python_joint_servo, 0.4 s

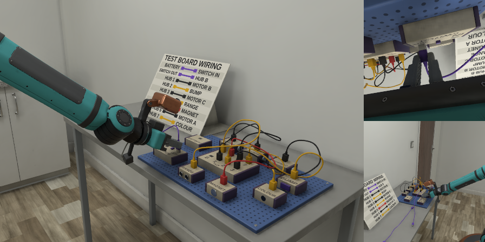R joints 43 -6 134 132 16 -139, 556 -404 827, 77 -44 -45, 50 87 0, 14. Camera -285 -760 1199, 88 35 -31, 37 -93 0
arm.servo_j([0.759, -0.100, 2.344, 2.298, 0.287, -2.430])
arm.gripper.move(0.014)

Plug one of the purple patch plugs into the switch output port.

arm.servo_j([0.756, -0.076, 2.356, 2.380, 0.307, -2.514])
arm.gripper.move(0.000)
